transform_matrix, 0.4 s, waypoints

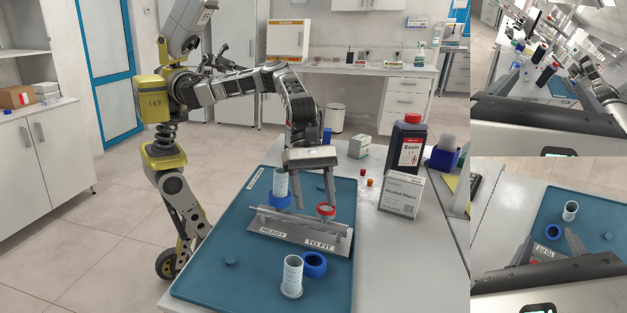R 125 -815 165, -14 -55 -82, -97 25 0, 62. L 363 104 325, 34 -94 -7, -87 -34 35, 110. Camera -270 -1272 532, 37 83 -41, 91 -41 -1
right matrix: -0.208 -0.967 -0.144 0.125 -0.794 0.253 -0.552 -0.815 0.571 -0.001 -0.821 0.165; gripper: 0.062
left matrix: 0.348 -0.875 0.337 0.363 0.056 -0.339 -0.939 0.104 0.936 0.346 -0.069 0.325; gripper: 0.110

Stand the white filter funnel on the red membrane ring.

right matrix: -0.036 -0.999 -0.027 0.034 -0.819 0.045 -0.571 -0.871 0.572 0.002 -0.820 0.156
left matrix: 0.348 -0.874 0.339 0.363 0.056 -0.341 -0.938 0.104 0.936 0.346 -0.070 0.325
